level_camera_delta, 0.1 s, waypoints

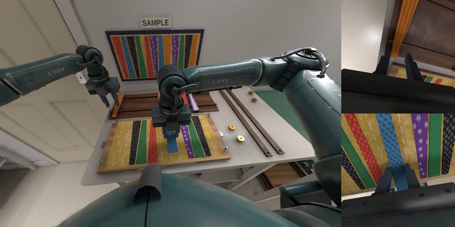R 1 342 238, 0 100 0, 99 0 10, 30. L -271 343 407, 0 100 0, 99 0 17, 33. Base. Head -8 45. Camera 414, 0 71 71, 100 0 0

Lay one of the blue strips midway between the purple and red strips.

R493500492500500501496 L495499502500506501500 B500500500 E500498
